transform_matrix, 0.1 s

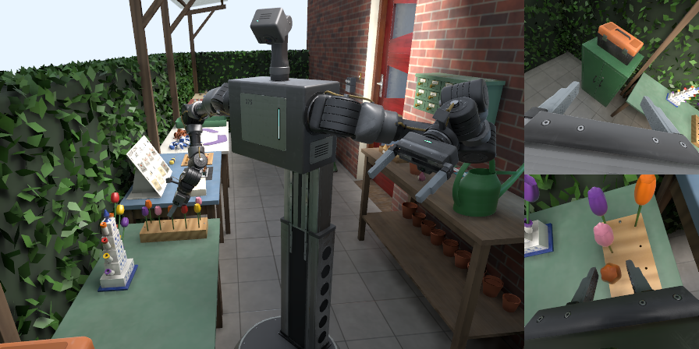R 207 -578 149, 44 -34 -83, -61 -79 0, 51. L 251 524 618, 81 -23 -54, -21 -97 10, 110. Base. Camera 900 811 890, -64 -68 -35, -72 69 -2
right matrix: 0.658 -0.611 0.440 0.207 -0.510 -0.791 -0.338 -0.578 0.554 -0.002 -0.832 0.149; gripper: 0.051
left matrix: 0.546 -0.206 0.812 0.251 -0.030 -0.974 -0.226 0.524 0.837 0.099 -0.538 0.618; gripper: 0.110
base: 0.000 0.000 0.000

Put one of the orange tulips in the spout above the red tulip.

right matrix: 0.658 -0.611 0.439 0.207 -0.510 -0.791 -0.337 -0.578 0.554 -0.002 -0.833 0.149; gripper: 0.011
left matrix: 0.546 -0.205 0.812 0.251 -0.030 -0.974 -0.226 0.524 0.837 0.099 -0.537 0.618
